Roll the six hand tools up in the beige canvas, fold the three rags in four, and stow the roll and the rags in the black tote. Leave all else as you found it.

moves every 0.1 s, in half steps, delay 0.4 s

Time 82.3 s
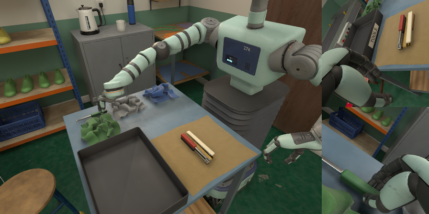C537 R421637424476596486448500586011t513529604i517552605m503552605e496574460 L576602325499600500597501477031t513482604i517439606m504439606e665579338

R541452502500488500500t501517494i500489496m501494498
R556466498501480498500t501518493i500488495e488460542
R568478493499474497500t501519493i499487495m500492497
R573484489499472497500
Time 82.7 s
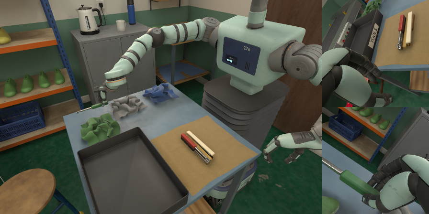C537 R425624425476596486447499585011t513528604i517552605m503552605e490561468 L577602325499600500597501477031t513482604i517439606m504439606e666579338

R574486488500470500500
R574488488500470500500
R574486488499470497500
R574486488499470497500
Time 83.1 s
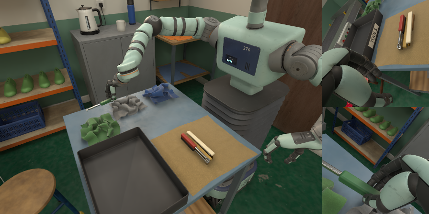C537 R438618424479596482434500575011t512529604i518552605m503552605e487550478 L577602325499600500597501477031t513482604i517439606m504439606e666579338

R574486488501470498500
R574488488501470498500
R574488488500470500500
R572490484500470500500
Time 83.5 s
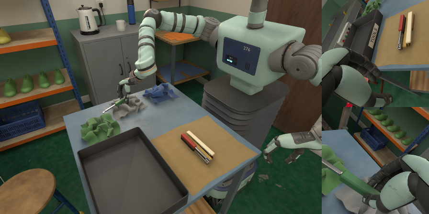C537 R454616420483596477419500558011t512528604i517552605m503552605e487544484 L577602325499600500597501477031t513482604i517439606m504439606e666579338

R571494478499470497500
R568500472499468497500t502516495i500490497m501494498
R563502464500468500500t502514495i500491497
R561504460500468500500t502513495i500492497m501495498
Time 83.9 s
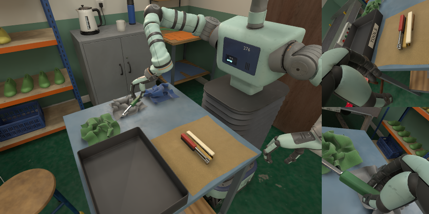C537 R471614417488596475408499538011t512528604i517552605m503552605e487539485 L577602325499600500597501477031t513482604i517439606m504439606e665579338

R561506460501468498500t501513496
R562508459499468497500
R562506459498466499500
R561506460498466499500t502516494i500491497m500494497
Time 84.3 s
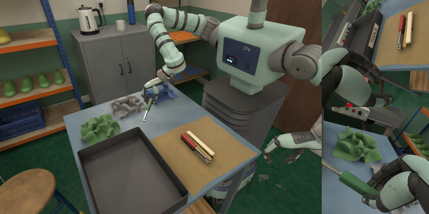C537 R485614410495596473401499515011t512528604i517552605m504552605e489538481 L577602325499600500597501477031t513482604i517439606m504439606e665579338

R561506460498468499500t502518493i500490496m500493497
R561508460500468500500t502516494i499491497m500494498
R562508459500466500500t501514495i499492497
R562506459498466499500t502516494i499490497
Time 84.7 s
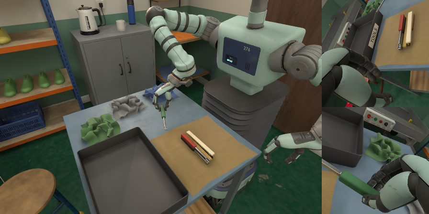C537 R499616400503596473401500489012t512528604i518551605m504552605e490540474 L577602325499600500597501477031t513482604i517439606m504439606e665579338

R559506459498468499500t502518493i500489496m500493497
R551512464498474499500t502519493i500488496m500492497
R544520468498478499500
R529526476
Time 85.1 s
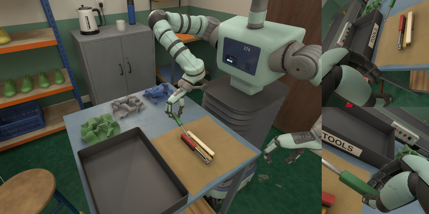C537 R513619390510596475407500465011t512528604i517552605m504552605e493542465 L577602325499600500597501477031t513482604i517439606m504439606e665579338

R517530485500496500500
R510526492t502516494i499491496m500493497
R506516494t502513496i499493498m500495498
R503506499
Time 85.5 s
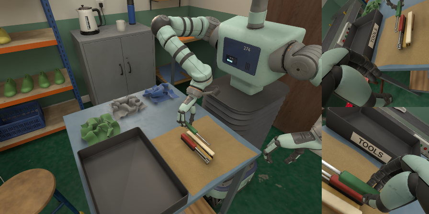C537 R524624381514596477415500448011t512528604i519551605m504552605e497548456 L577602325499600500597501477031t513482604i517439606m504439606e665579338

R501500503
Ri499492497
hold
hold
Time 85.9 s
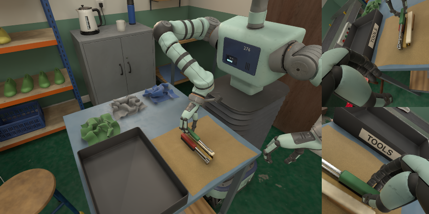C537 R526628379515596477415500447012t513528604i518552605m504552605e499551454 L577602325499600500597501477031t513482604i517439606m504439606e665579338

hold
R499496502
hold
R499498502
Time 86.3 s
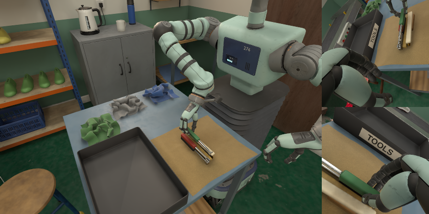C537 R526628380515596477415500447012t513528604i518552605m504552605e499551454 L577602325499600500597501477031t513482604i517439606m504439606e665579338

hold
hold
hold
R502500501
R501504503501498503500
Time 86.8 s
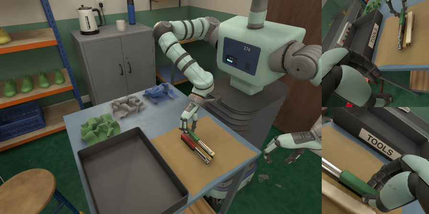C537 R525628379515596477415500447012t513528604i517552605m504552605e499551454 L577602325499600500597501477031t513482604i517439606m504439606e665579338

R501506503502498504500
R501506503505498503500
R501506503
R501504503503500502500
hold
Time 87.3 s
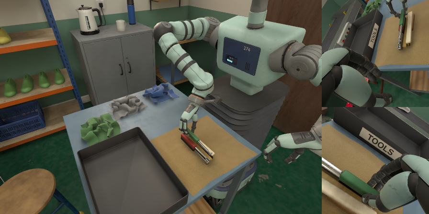C537 R525629379514596478416500447012t513528604i517552605m504552605e499552454 L577602325499600500597501477031t513482604i517439606m504439606e665579338

R502498504
hold
R501498503
hold
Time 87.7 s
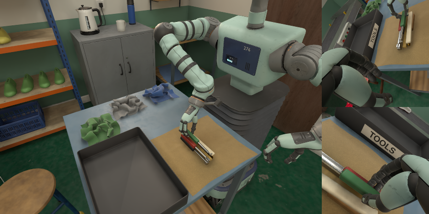C537 R525631379512597481416500446012t513528604i517552605m504552605e500552452 L577602325499600500597501477031t513482604i517439606m504439606e665579338

Rt500509497i500495498m500497498
Rt500502500i500499500m500499500
Rt500499500i500501500m500501500
Rt500499500i500501500m500502500
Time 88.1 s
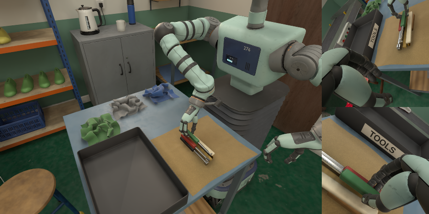C537 R525631379512597481416500446012t513528604i517552605m504552605e500552452 L577602325499600500597501477031t513482604i517439606m504439606e665579338

Rt500499500i500502500m500503500
Rt500498500i500503500
Rt500496500i500503500m500505501
Rt500497500i500501500
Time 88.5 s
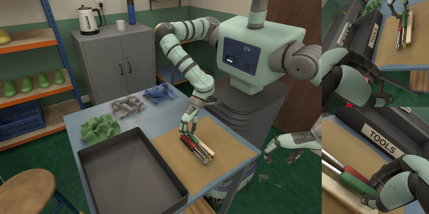C537 R525631379512597481416500446014t512526605i518553605m503552605e500552452 L577602325499600500597501477031t513482604i517439606m504439606e665579338

Rm500505501
hold
hold
hold
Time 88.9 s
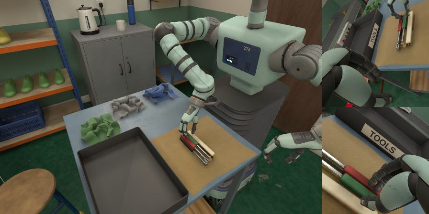C537 R525631379512597481416500446019t512524605i518556605m504555605e500552452 L577602325499600500597501477031t513482604i517439606m504439606e665579338

R501488503
R500478504
R498464506502500501500t500499500i500501500m500499500
R497454508503502502500
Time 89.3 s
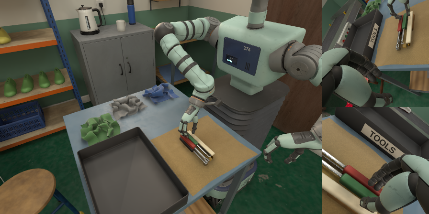C537 R525631379512597481416500446022t512523605i518556605m504558605e500552452 L577602325499600500597501477031t513482604i517439606m504439606e665579338

R496448521505502503500i500501500
R492446535507502504500t500499500i500501500
R489448547508500505500
R487454554510500506500
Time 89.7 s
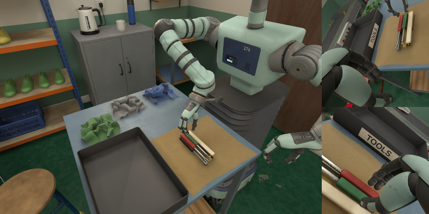C537 R525626380512598482416500446023t512522605i518556605m504559605e500549453 L577602325499600500597501477031t513482604i517439606m504439606e665579338

R488462549508500505500
R489468540507500504500
R493476529507500504500
R497484519
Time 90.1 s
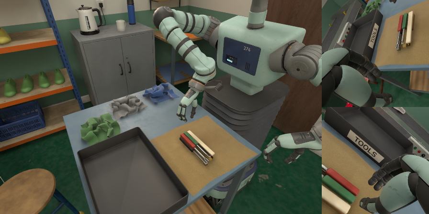C537 R523615388508599487415500447024t512521605i518557605m504558605e499538458 L577602325499600500597501477031t513482604i517439606m504439606e665579338

R498492511
hold
hold
R501496503 B500501500
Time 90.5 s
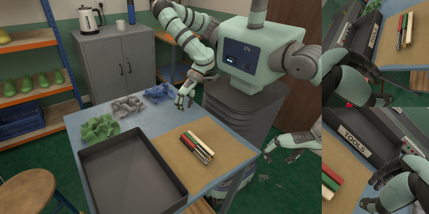C537 R521609396505600492415499447024t512521605i518557605m504558605e499530464 L577602325499600500597501477031t513482604i517439606m504439606e665579338

B496507500
B488517500
R507496500502500501500 L507498500500500500500 B480529499
B474538499
B470545499
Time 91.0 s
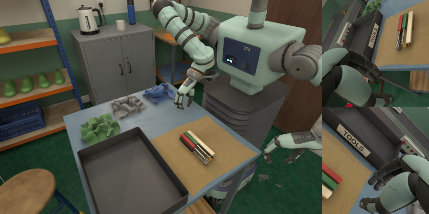C537 R521609396505600492415500447024t512521605i518557605m504558605e498530464 L577602325499600500597501477031t513482604i517439606m504439606e665579338

B468548499
B468548499
B471543499
B476535500
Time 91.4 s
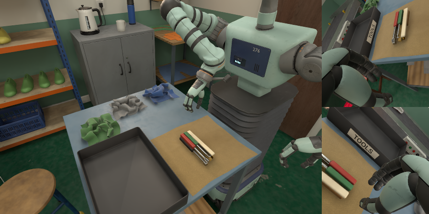C537 R533609392505600493415500447024t512521605i518557605m504558605e512529459 L589601320500600500597500477031t513482604i517439606m504439606e678579333

B482525500
B490514500
hold
L494496506
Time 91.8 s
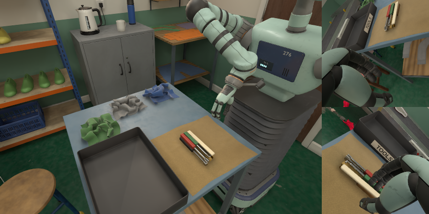C537 R557609381504600493415500447024t512521605i518557605m504558605e534530449 L612602309500600500597501477031t513482604i517439606m504439606e700578322

hold
hold
hold
hold
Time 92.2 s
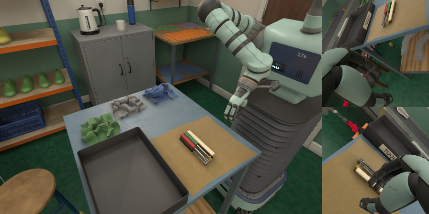C537 R564609378504600493415500447024t512521605i518557605m504558605e542530446 L620602306500600500597500477031t513482604i517439606m504439606e708578318

hold
hold
hold
R503498502499500497500
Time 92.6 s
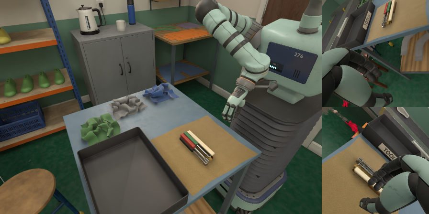C537 R564609378504600493415500447024t512521605i518557605m504558605e542529446 L619602306500600500597500477031t513482604i517439606m504439606e708579319

R512500503499502490500e500502500
R520506506500506481500e496506502
R529510506499512471500e493512503
R539510506498516461500e491512506
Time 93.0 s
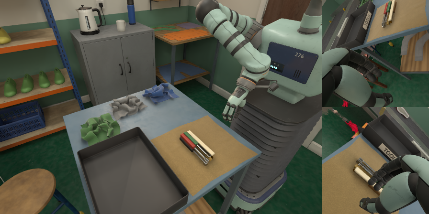C537 R564609378505600493415500447024t512521605i518557605m504558605e542530446 L619602306500600500597500477031t513482604i517439606m504439606e708578319

R551510506497518451500e489516507
R561502505497524441500e486514510
R568494500498532432500e488516511
R574482492498538421500e483524515
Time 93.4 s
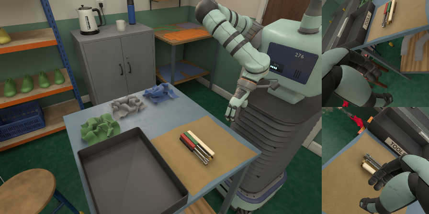C537 R570611378521597492413515453024t512521605i518557605m504558605e541531447 L619602306500600500597500477031t513482604i517439606m504439606e708578319

R574462483498546414500e485522517
R568446474497554406500e484524518
R554426463498562397500e481528523
R531414454500570391500e480534525
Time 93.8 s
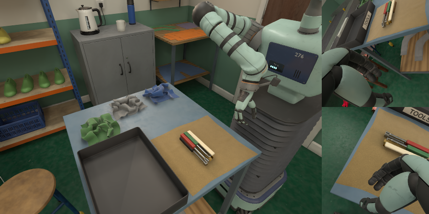C537 R582612378555582483419548467024t512521605i518557605m504558605e539533449 L619602306500600500597500477031t513482604i517439606m504439606e708579319

R501400442502576388500e481532526
R465396438504580384500e481538526
R429404439506584381500
R392420446508588382500
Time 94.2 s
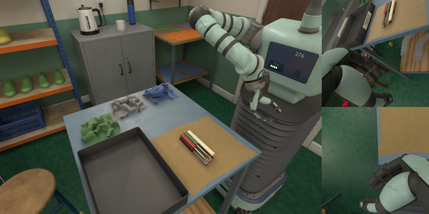C537 R598599371583530453462592492024t512521605i518557605m504558605e535538453 L620602306500600500597500477031t513482604i517439606m504439606e708579319

R364442462509592383500e487532528
R345470481509594383500e487536528
R332496496509594376500e489538526
R328518510505596364500e491544518
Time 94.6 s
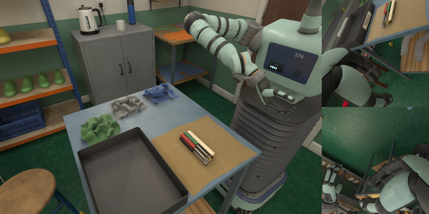C537 R590576355539475411543590494024t512521605i518557605m504558605e532544458 L619602306500600500597500477031t513482604i517439606m504439606e708579319

R338538528500596361500e493544515
R360556547496594367500e494544517
R384568562492592377500e496540514
R410574569492590389500
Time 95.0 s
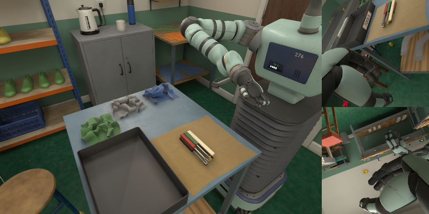C537 R554569349451488413582529450024t512521605i518557605m504558605e529550465 L619602306500600500597500477031t513482604i517439606m504439606e708578319

R435572573493584401500
R455566571496578415500
R472560567498570428500
R485550561500562439500
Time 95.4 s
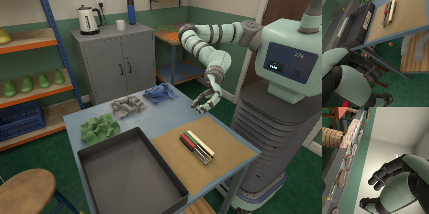C537 R521584359427557461522466409024t512521605i518557605m504558605e528559469 L619602306500600500597500477031t513482604i517439606m504439606e708578319

R493540552502552452500e501520506
R497530543503542462500e502522504
R500522533502532471500e501514503
R501514524502522482500e500508500
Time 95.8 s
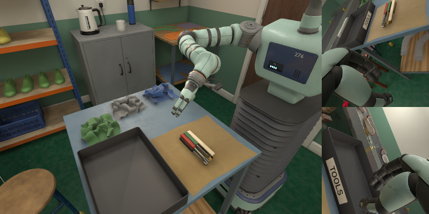C537 R512600375466594492447474420024t512521605i518557605m504558605e527566472 L619602306500600500597500477031t513482604i517439606m504439606e708578319

R500504514501512491500e501506498
R501498506
hold
R501498503500500500500
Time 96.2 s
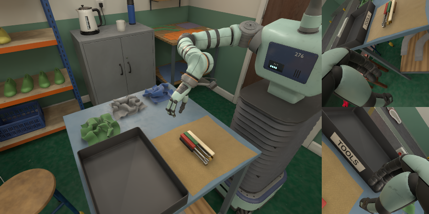C537 R512609385497600499417498444024t512521605i518557605m504558605e527570474 L619602306500600500597500477031t513482604i517439606m504439606e708578319

R501498503
Rt501497500i500503500m500502500 Lt500502500i500497500m500498500
R501498503t501492500i500508500m500508500 L493498507500498500500t500505500i500495500m500495500
R499498502 L482500510500496500500
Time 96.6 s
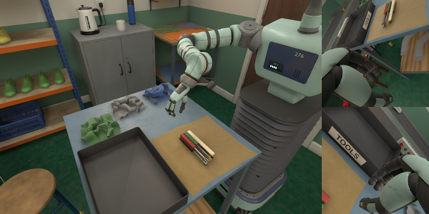C537 R512609386500600500415500447024t512521605i518557605m504558605e528570474 L619602306500600500597500477031t513482604i517439606m504439606e708578319

R496500500t500495500 L470500514500494500500t500503500
R494502499 L458500518500490500500
R492502497 L446504523499488502500
R491504499 L436506526499486502500e454492476
R491504499 L432506530500484500500e442496473
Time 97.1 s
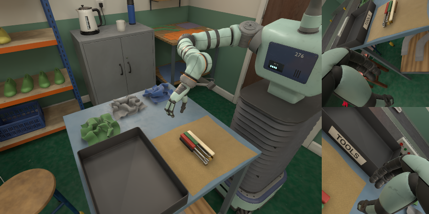C537 R511610386500600500415500447038t513515605i518564605m503565605e528570474 L616602307500600500598500479039t513486604i517435606m503434606e706577317

R490504496 L429504531500484500500e436504474
R490504496 L429504531499484502500e428516479
R492504497 L429506531499484502500
R492504497 L428506533501484503500
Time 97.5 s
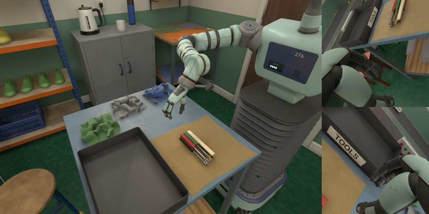C537 R510611385500600500415500447040t513514605i518565605m503566605e528571473 L604604312501600500599499488040t512487604i517434606m503434606e696574312

R490504496500502500500 L426506532501484503500
R490504496 L426506532499482502500
R490504496 L426506532499484502500
R490504496 L426504532499484502500
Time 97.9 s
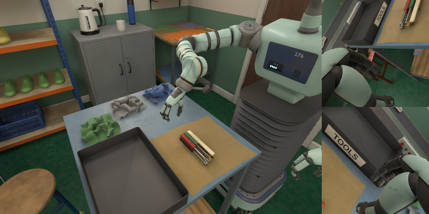C537 R508612384500600500415500447040t513514605i518565605m503566605e528572472 L590606317501600500600499499040t512487604i517434606m503434606e684576309

R490504496 L428506533500484500500
R492504497 L429506531500484500500e412526520
R492504497 L427506530499484502500
R492504495 L429508531499484502500
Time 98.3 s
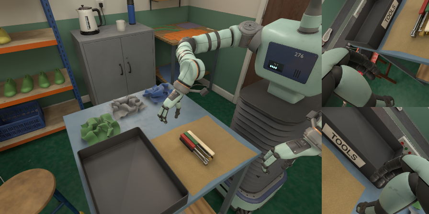C537 R505614383500600500415500447040t513513605i518565605m503566605e528573470 L574608323500600500599500512040t512487604i517434606m503434606e666582308

R492506495 L430508529499482502500
R492510495 L430516522499482502500
R489516495 L434524515499484502500
R487524494 L436534507499484502500
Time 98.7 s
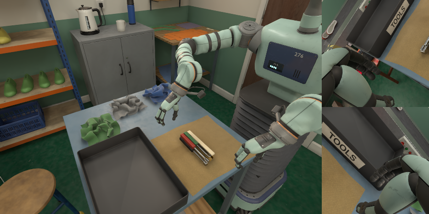C537 R503616381500600500415500447040t513513605i518565605m503566605e529574468 L555610330501600500597499525040t512487604i517434606m503434606e643586313

R486528492 L439544500500482500500
R486530492 L441546496499482502500
R488530493 L447546495499484502500
R490528494 L457540497499486502500
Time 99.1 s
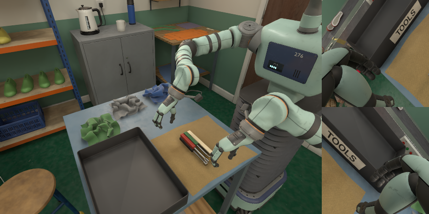C537 R500620380500600500415500447040t513513605i518565605m503566605e530576466 L540615334501600500593499538040t512487604i517434606m503434606e629589320

R493526496 L468534499499490502500
R497524498 L479530499499494502500
R500524500 L488528500
R500526500 L497530501500498500500
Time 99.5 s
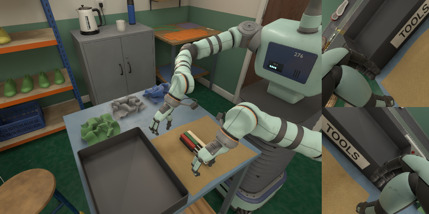C537 R497626378500600500415500447040t513513605i518565605m503566605e531579464 L528625333501600500588499548040t512487604i517434606m503434606e621591327

R502526501 L502530501
R503524502 L502524501
R502518501 L503518502
R502506501 L503508502
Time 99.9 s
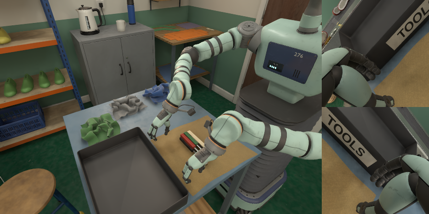C537 R495633377500600500415500447040t513513605i518565605m503566605e532583462 L523633332501600500585500553040t512487604i517434606m503434606e616593332

hold
hold
hold
L502496501
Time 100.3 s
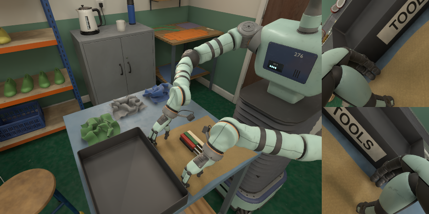C537 R495639377500600500415500447040t513513605i518565605m503566605e533585462 L523639332501600500585499553040t512487604i517434606m503434606e617595333

R504496500
L503496499
hold
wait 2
R502500501 L502498501
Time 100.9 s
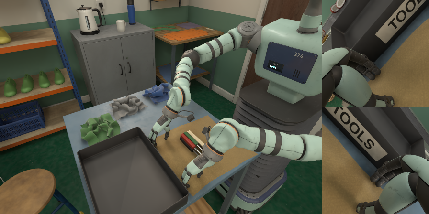C537 R495639377500600500415500447040t513513605i518565605m503566605e533585462 L523639332501600500585499553040t512487604i517434606m503434606e617595333

R502502501 L502500501
R502502501 L502502501
R503502502 L503502502
hold
R502502501 L503500499
